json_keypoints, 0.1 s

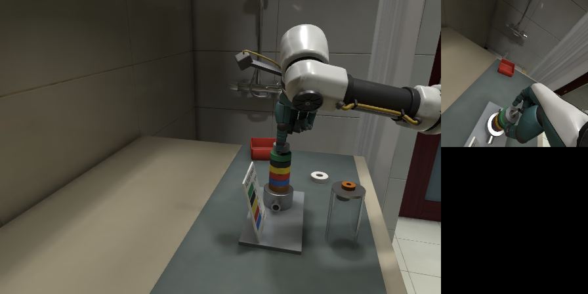R 576 -293 168, 11 -4 -99, -34 -94 0, 25, tips 15 19 124, 15 75 126, 6 44 74, -10 40 66, -22 39 60. Base. Camera 718 346 410, -2 -93 -37, -100 2 -1
{"arm": {"points": [562.9, -287.7, 286.9, 584.2, -271.7, 167.7, 568.8, -314.2, 167.8], "thumb": [14.8, 18.9, 124.3], "index": [15.3, 74.7, 125.8], "middle": [6.2, 43.5, 74.1], "ring": [-10.0, 39.8, 65.6], "little": [-21.6, 39.0, 59.6]}, "base": [0.0, 0.0, 0.000]}

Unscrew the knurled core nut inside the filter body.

{"arm": {"points": [563.5, -286.9, 287.6, 585.9, -272.5, 168.4, 566.8, -313.6, 168.5], "thumb": [14.9, 19.0, 124.4], "index": [15.2, 75.3, 125.8], "middle": [6.2, 43.5, 73.6], "ring": [-10.0, 39.9, 65.8], "little": [-20.9, 39.0, 58.9]}}
